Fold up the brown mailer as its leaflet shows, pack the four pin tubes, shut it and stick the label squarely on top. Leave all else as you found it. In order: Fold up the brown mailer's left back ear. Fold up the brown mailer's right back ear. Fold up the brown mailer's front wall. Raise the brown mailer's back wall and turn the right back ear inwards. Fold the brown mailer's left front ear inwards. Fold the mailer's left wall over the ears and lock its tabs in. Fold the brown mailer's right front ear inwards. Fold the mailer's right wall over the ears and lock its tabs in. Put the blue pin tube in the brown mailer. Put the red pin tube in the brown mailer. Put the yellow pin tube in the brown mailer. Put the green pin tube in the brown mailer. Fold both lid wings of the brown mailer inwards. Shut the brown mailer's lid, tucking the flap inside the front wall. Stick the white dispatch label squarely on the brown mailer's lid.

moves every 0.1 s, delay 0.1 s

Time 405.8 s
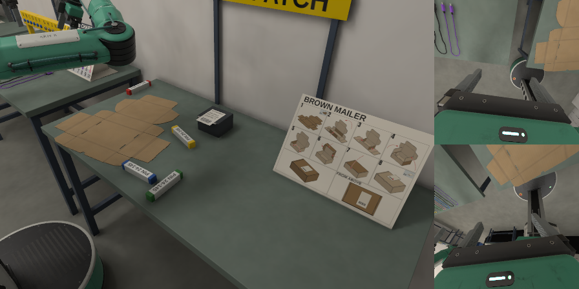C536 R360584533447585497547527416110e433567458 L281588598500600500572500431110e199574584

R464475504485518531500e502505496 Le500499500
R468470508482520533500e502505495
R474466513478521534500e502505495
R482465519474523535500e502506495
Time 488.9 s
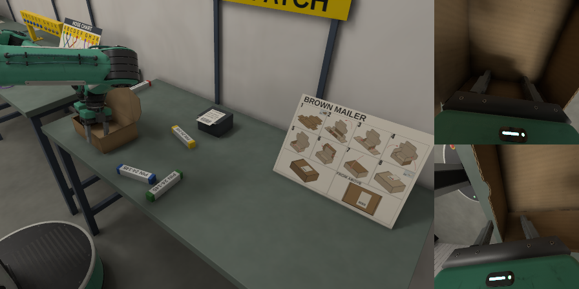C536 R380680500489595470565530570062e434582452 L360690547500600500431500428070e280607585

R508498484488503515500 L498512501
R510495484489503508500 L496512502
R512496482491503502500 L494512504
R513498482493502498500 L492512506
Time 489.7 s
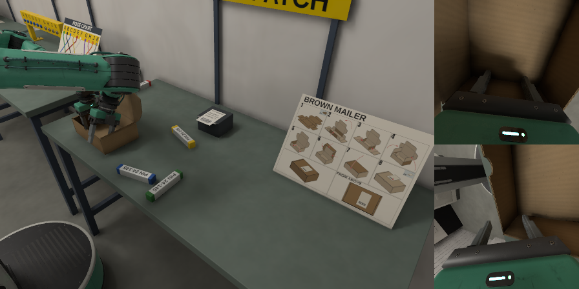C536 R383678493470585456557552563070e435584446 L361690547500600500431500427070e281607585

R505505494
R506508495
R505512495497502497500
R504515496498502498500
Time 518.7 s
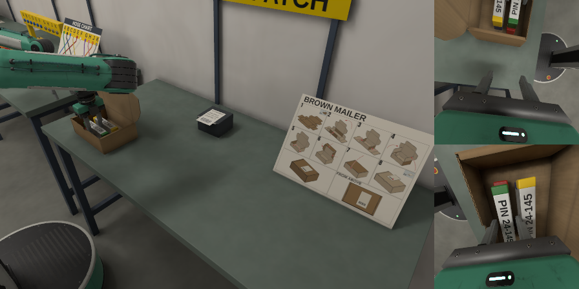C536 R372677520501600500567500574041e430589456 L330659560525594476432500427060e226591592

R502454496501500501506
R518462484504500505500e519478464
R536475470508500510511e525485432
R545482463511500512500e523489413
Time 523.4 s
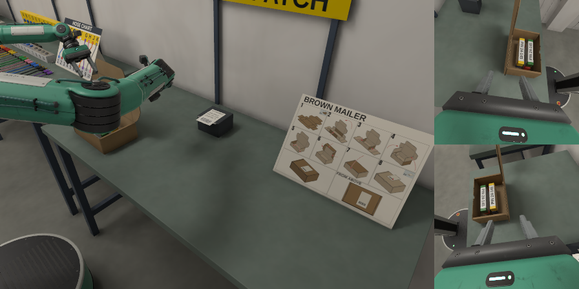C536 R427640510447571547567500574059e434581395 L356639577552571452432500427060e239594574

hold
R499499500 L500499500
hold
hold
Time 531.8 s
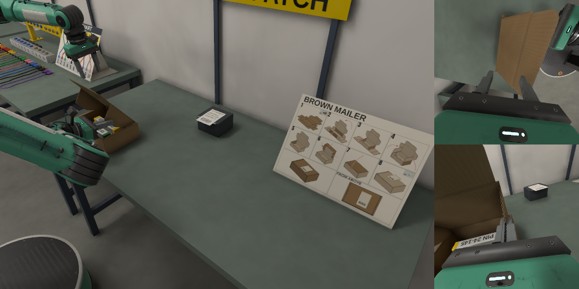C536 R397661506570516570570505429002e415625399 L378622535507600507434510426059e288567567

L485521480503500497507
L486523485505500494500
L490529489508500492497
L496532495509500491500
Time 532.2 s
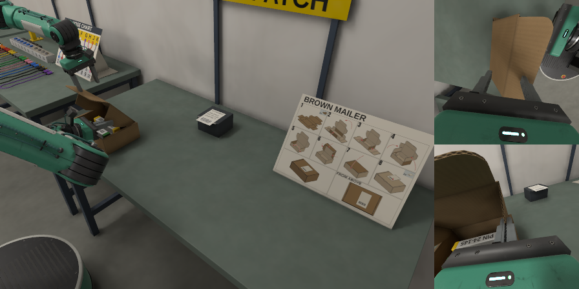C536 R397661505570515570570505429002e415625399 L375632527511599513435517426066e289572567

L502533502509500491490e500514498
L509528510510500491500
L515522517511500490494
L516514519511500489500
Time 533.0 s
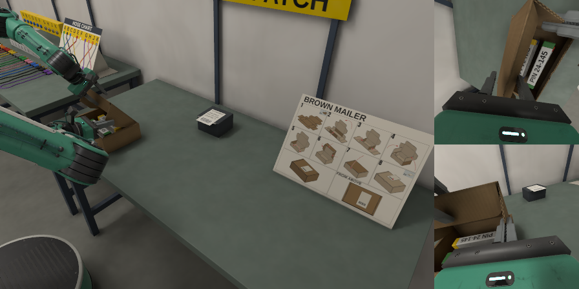C536 R398661506572516568568502427002e415624400 L382648535534586539443552436046e289579565

hold
hold
L498500498498504502503
R496499499502498501523 L496502495495508504504
L491499492495506505500
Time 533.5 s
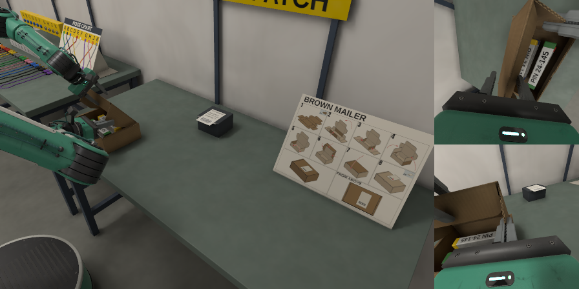C536 R398661506572516568569502427002e415624400 L382648534535586537441551437050e289579566

R493498496 L487495489496502504500
R478495479 L489495490497500503500
R466492461499499498509e496506483 L493497493498500502496
R487492451493497492500e509489470 L493503493500500500500e500500500
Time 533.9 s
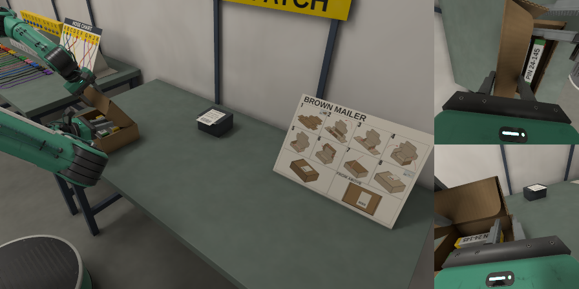C536 R394660502570516569570504428025e414625398 L378647531531590530435543437051e287578567

R520494453486494486500e522468459 L491510492503500496500
R544496472481492482500e527457463 L491515492506500494497
R555497494479491481500e524455476 L492517494508500492496
R560498510480492481500e521458486 L493517495509500491500
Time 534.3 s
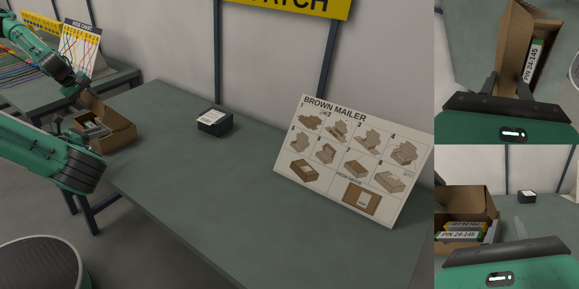C536 R398657485567517572574478436034e421615383 L375650528535587534437549439046e287580567

R561497516481492482500e516463494 L493516495508500491500
R561497517481492483500e513467499 L492516494508500491497
R560496518481492483500e511471502 L493516494507500493500
R560497518481493483500e510473506 L492516494
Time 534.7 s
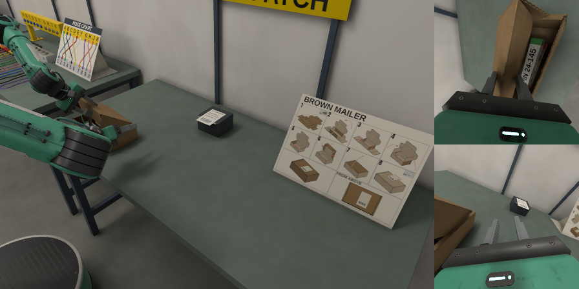C536 R425657491563520575570442457034e429598379 L373657525546577545445564447043e287587565

R560497518481493484500e509475511 L492515494499500501511
R560497518481492483500e508476514 L492511494493500506500
R559497518481492483500e507478519 L492506494489500511519
R557502519480492482500e505484526 L493504495488500513500
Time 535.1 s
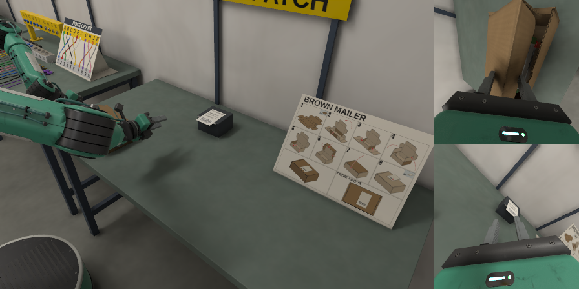C536 R452656499560525576555418485034e432588383 L370663523545578544444563446054e287591564

R553510521479492482500e503490535 L493507495489501512500
R542525525480492482500e498503544 L494511495491500510500
R530536526482493484500e493515549 L494516495492500508500
R514527516489496490500e494514535 L495517496494500506500
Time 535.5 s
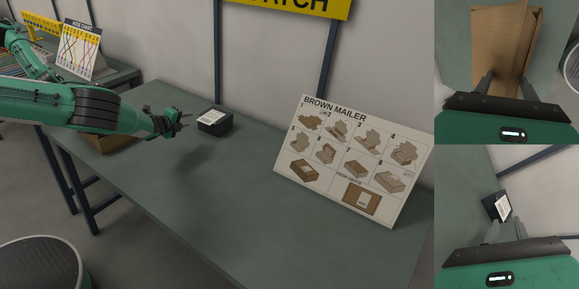C536 R475662509558532575530406517034e433584397 L368666520531590530435543437062e287589565

R502509505 L496515498496500504500
L497512498498500502500
L498510499
R498500500 L499507499
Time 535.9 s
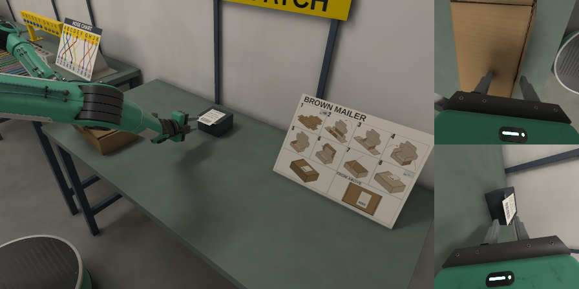C536 R480669513558534574521406527034e432587405 L367673519525594524433535435062e287592564

L499499501
L498480506499500501500
L498461513498500502478
L496460526495500505500e484470515
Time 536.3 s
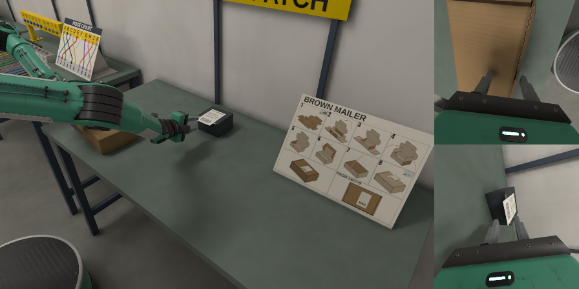C536 R480669513558534574521406527034e432587405 L366671520524594524432534435062e286591564

L493471539492500509468e479473515
L492478547490500511500e478478513
L492480549490500511481
L493480550490500511500
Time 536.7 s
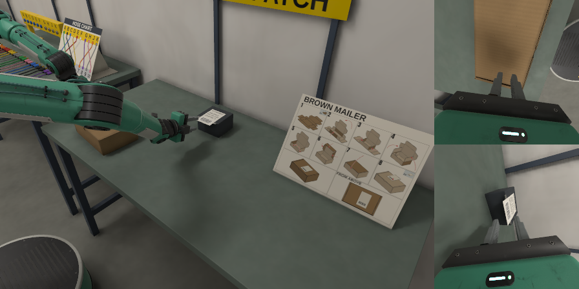C536 R479669513558534574521406527034e432587405 L364657535514598513429519432019e278580570

L493481546491500510500
L495488528494500506500
L497496509
hold
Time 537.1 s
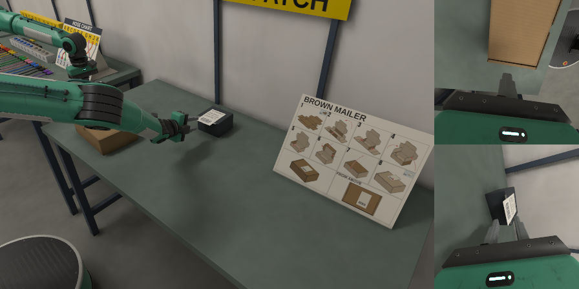C536 R479669513558534574521406527034e432587405 L361650553501600500428500431000e272575573

L499499499
R500499501501500499497
R505503506506500495500
R509507511510501492500
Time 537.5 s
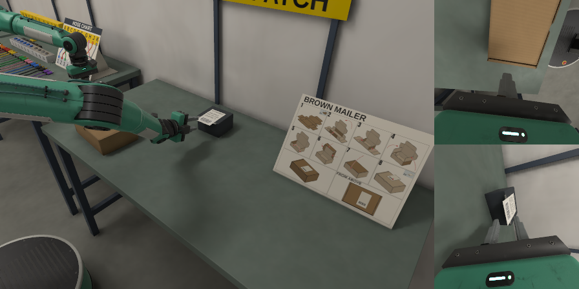C536 R480669513558533574520406526031e432587405 L361650553500600500428500431000e272575573

R510508512511501492500
R509505512509500493494
R508502511505500496500
R507500510502501498497
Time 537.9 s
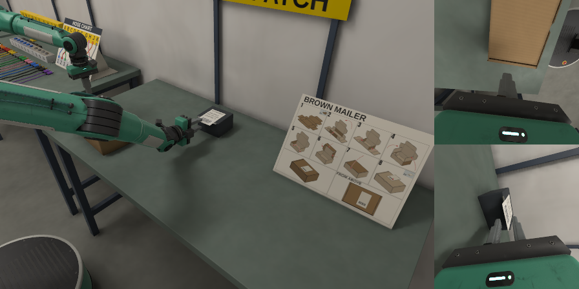C536 R484672518561516578510401512025e427600411 L361650553500600500428500431000e272575573

R507499509
R506499509500500500500
hold
hold
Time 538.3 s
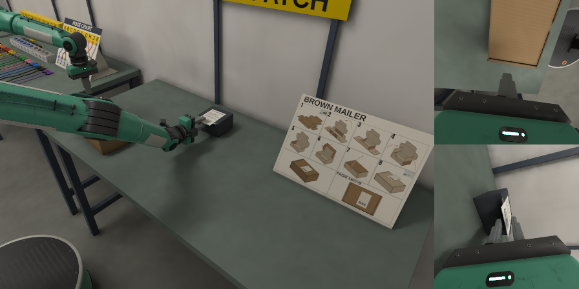C536 R488673523562513577508401510022e424603417 L361650553500600500428500431000e272575573

R499498499
R499498499500500500478
hold
hold
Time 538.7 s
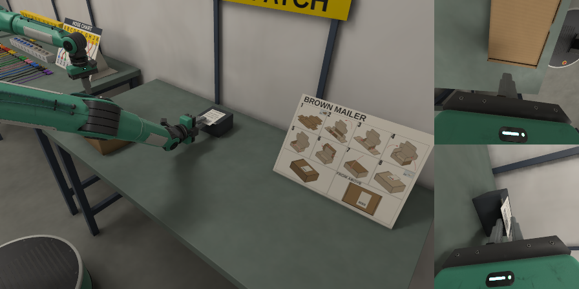C536 R488673523562514578509401510008e424603418 L361650553500600500428500431000e272575573

hold
R498498499
R496494496
R493487492
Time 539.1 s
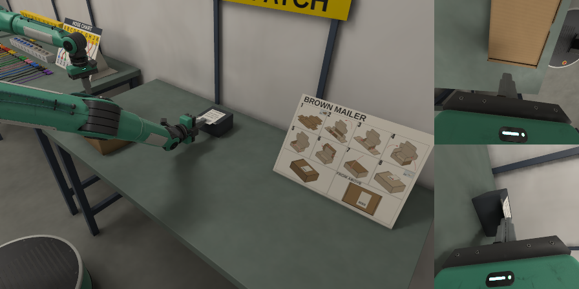C536 R488672523562514578508401511000e424603417 L361650553500600500428500431000e272575573

R491482490500500500500
R491479490e509484487
R489476489e510481485
R486472488
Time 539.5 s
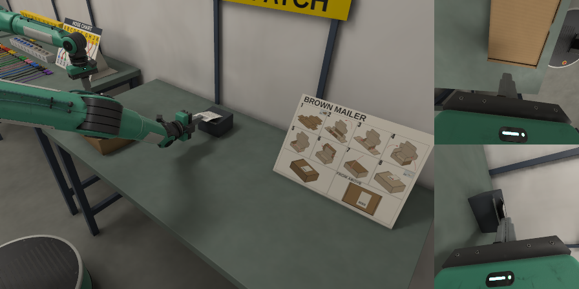C536 R484665519562514577509401511000e428597410 L361650553500600500428500431000e272575573

R476475489
R465479492500501500500
R454488497e502494494
R446495500501501499500e500499503
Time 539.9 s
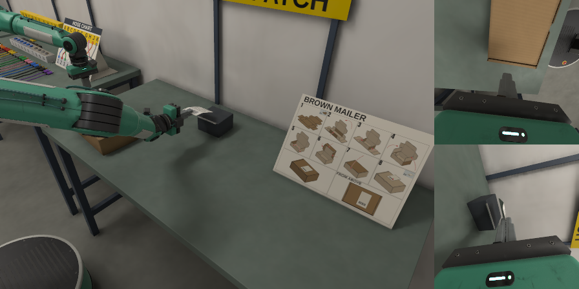C536 R473656515563514577509401511000e432589401 L361650553500600500428500431000e272576573

R444499501501502499500
R444500502500502500500
R444500502500502500500
R443500501500502500500e495511514
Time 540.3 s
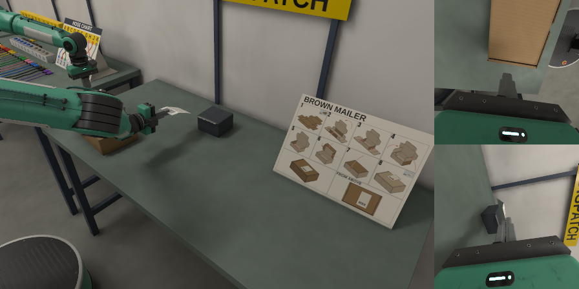C536 R449655515564514575509401511000e432590401 L361650553500600500428500431000e272576573

R443500501500502500500e494512518
R444500502e492515520
R444500501501502499500e490518521
R444499501501502499500e488519524
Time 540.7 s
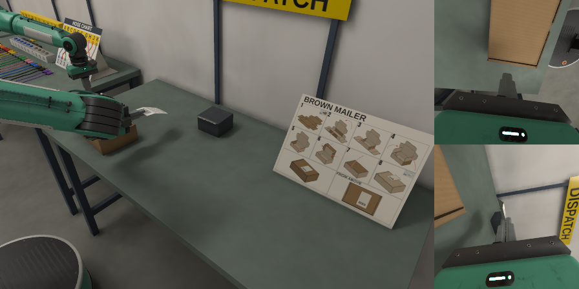C536 R425656515566514573510401511000e429595408 L361650553500600500428500431000e272576573

R444500501500502500500e486520525
R445500501500502500500e484521526
R445500501500502500500e481522528
R444500501500502500500e478524529
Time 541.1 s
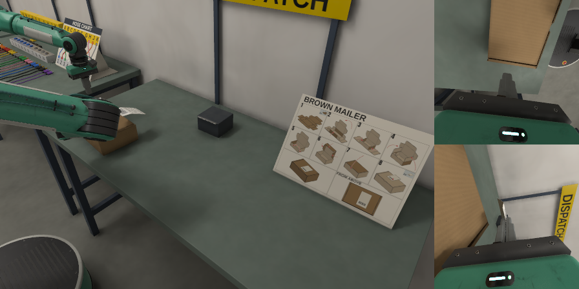C536 R400656516569514571510401510000e423604418 L361650553500600500428500431000e272575573

R444499501501502500500e476524529
R448500500e475522527
R468500500500501500500
R489499499
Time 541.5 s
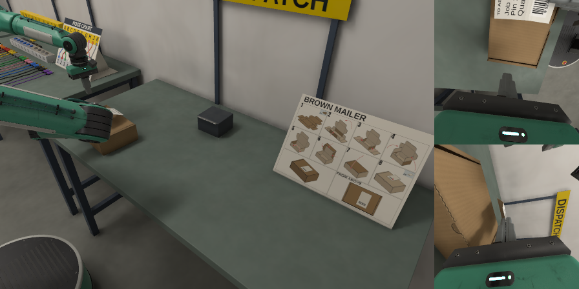C536 R378656516570514570510401510000e413614430 L361650553500600500428500431000e272575573

R500499499
hold
hold
hold
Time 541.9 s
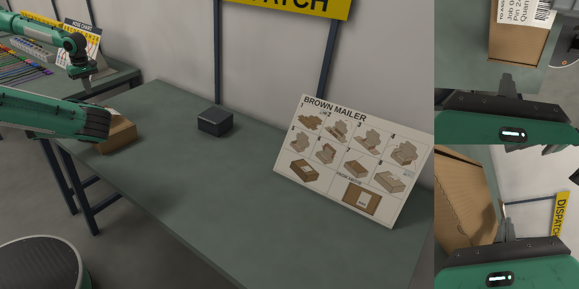C536 R377656516571514569510401510000e411615431 L361650553500600500428500431000e272575573

R500509499499500501500 L520505486
R501518499498500502500 L540512474
R502520498497500503500 L550515467e555512475
R501517497496500504500 L548516467e553511472
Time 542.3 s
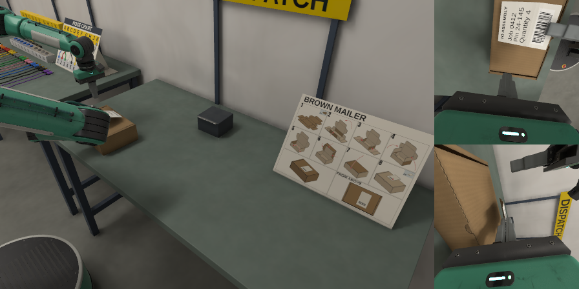C536 R377661516570517569512401512000e411617431 L372654547500600499428500431000e281578569

R497513497495500506500 L541523468e547517470
R496510497494500506500 L533530471e539521470
R496509497494500506500 L521526479
R497509497494500506500 L511518488
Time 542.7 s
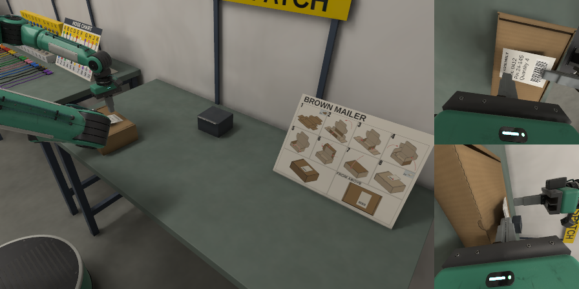C536 R377667515569528567520404520000e410618429 L389665534500600499428499431000e301584557

R497506498 L504512495
R498501499499500502500 L501509497
L500507498
R498499499500500500514 L499506499
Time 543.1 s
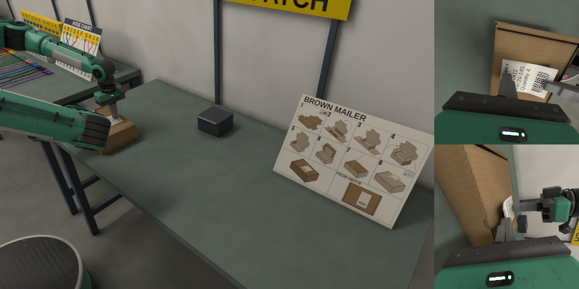C536 R377669515567534566525406524000e410619428 L392670532500600500428500431000e305588553

R499500499500500500510 L499505499
hold
hold
R499499499
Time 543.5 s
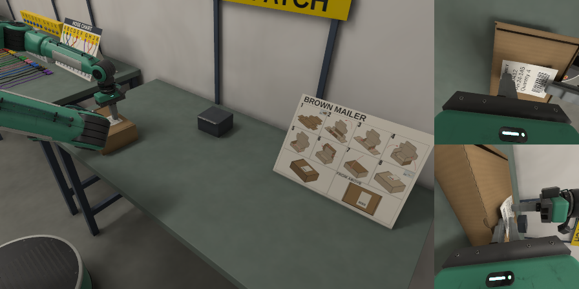C536 R376669514567534566525406524010e410619428 L392671532500600500428500431000e305589553

R494496495 L499505500500500500500
R488494489e499500502
R483494484
R480496481500500500497
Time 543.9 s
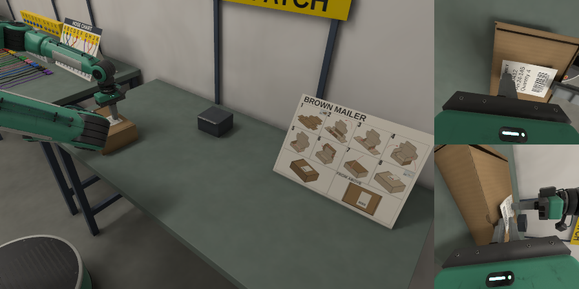C536 R373668511567534566525406524010e410619428 L392671532500600500428500431000e305589553

R479506480498500502500
R481516481495500505495
R489523489493500506500e496508496
R499524499494500506500e499502498
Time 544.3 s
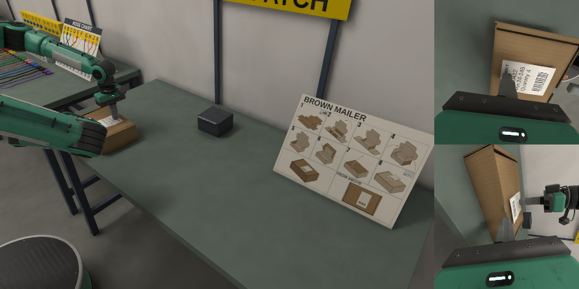C536 R364672503565541564529409529000e408624426 L392671532500600500428500431000e305589553

R506518507496500504500
R509510508 L498505498
R506504505 L491505493
L484505486
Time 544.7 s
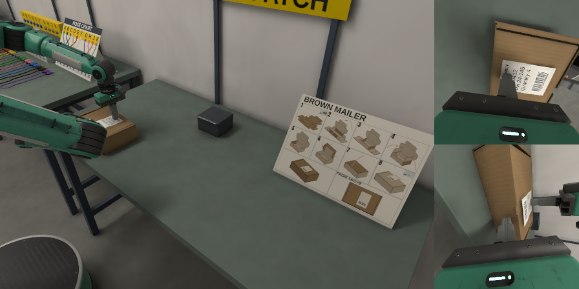C536 R367679505563547562533412533000e407624426 L392671532501600501428501431000e305589553

L479505481
L477505479
L478505479e492502505
L479505480e494501504
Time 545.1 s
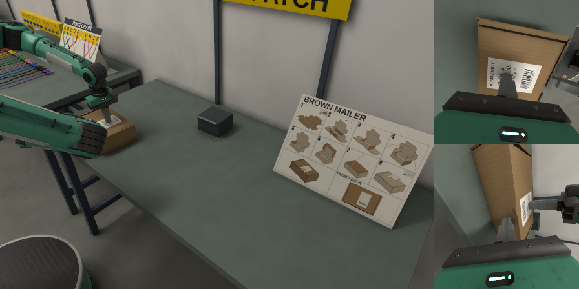C536 R367679505563547562533412533000e407624426 L385671525501600501428502431000e301589556

L479505480
R501500501 L478505480
L478505480
L479502481
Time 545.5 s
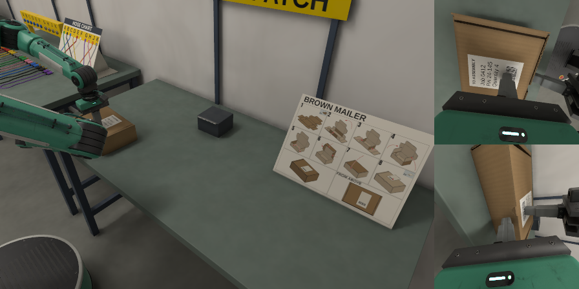C536 R367679505563547562533412533000e407624426 L378671518502600502428502431000e299589558

L486491489
R501497498500500500514 L494478499499500501514
R502486483500500500508 L495471511499500501512
R504473468500500500523 L488473519499500501524e484483514
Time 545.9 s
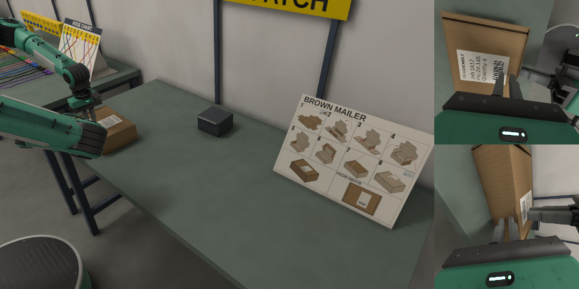C536 R367678504563547562533412533014e408624425 L373666515501600501428501431014e296587560

R507471467 L480475527e476480518
R512473476501500500540 L473478533500500500540
R516474481501500499527e519480482 L470480537500500500524
R517474481500500499534 L470480538500500500528
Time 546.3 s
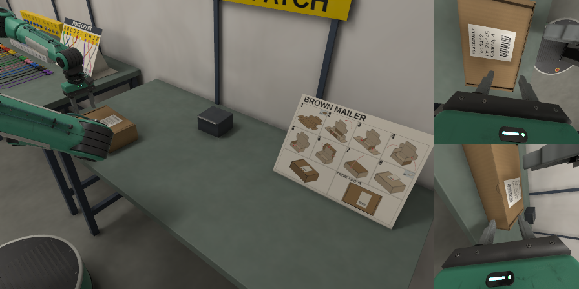C536 R372666492563547562534412533058e415619416 L364655528500600500428500431061e285579567

R518473480 L470480538
R518472479500500500531 L470480538500500500528
R518472479 L469480538
R517474481e513477476 L471481535e465486507
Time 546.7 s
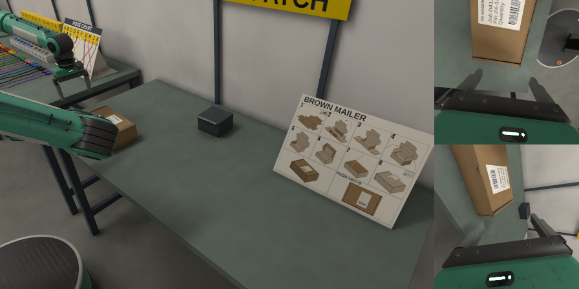C536 R380654484562547562533412533110e423610406 L351647545501600500428500431110e267574574

R510484489e508485487 L482488522
R503494496e502495496 L494496507
Re499500501 L500499500501500501500
hold
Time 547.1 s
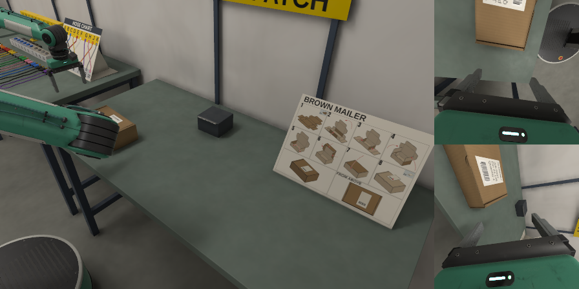C536 R384649480563547562533412533110e427603399 L344643552501600500428500431110e256570576

hold
hold
hold
hold
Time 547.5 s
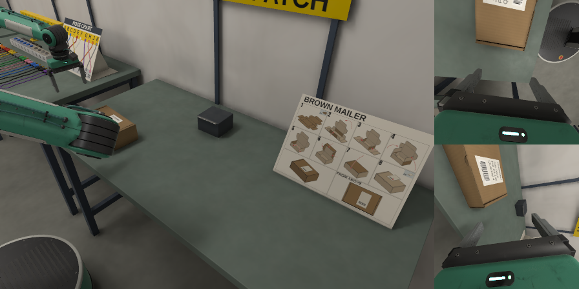C536 R384649480563547562533412533110e427603400 L344643552500600500428500431110e257570576

hold
hold
hold
hold
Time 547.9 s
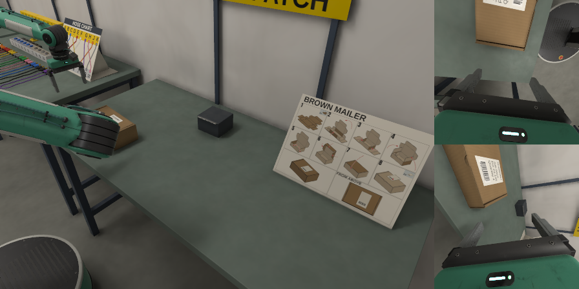C536 R384649480563547562533412533110e427603400 L345643552500600500428500431110e257570576

hold
hold
hold
hold
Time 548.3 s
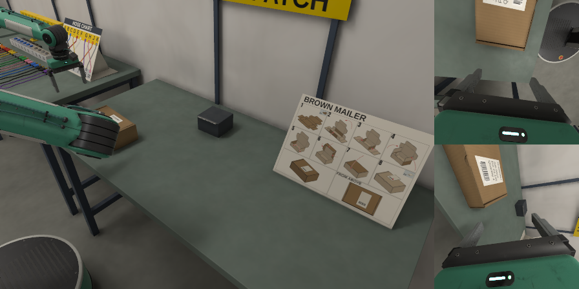C536 R384649480563547562533412533110e427603400 L345643552500600500428500431110e257570576

done
